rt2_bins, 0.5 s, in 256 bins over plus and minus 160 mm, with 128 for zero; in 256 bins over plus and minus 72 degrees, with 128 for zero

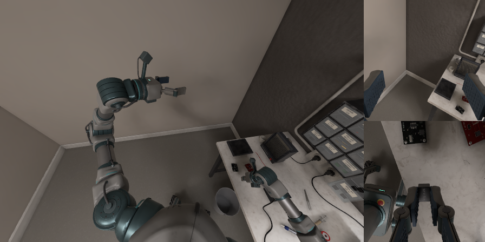R 409 -263 96, 19 5 -98, 27 -96 0, 15. L 438 194 644, 82 -51 -25, -51 -86 7, 96. Base. Camera 69 28 906, 60 23 -76, 36 -93 0

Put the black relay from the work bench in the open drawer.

0 127 122 224 126 126 133 224 128 128 128 128 128 128 0 128 128 128
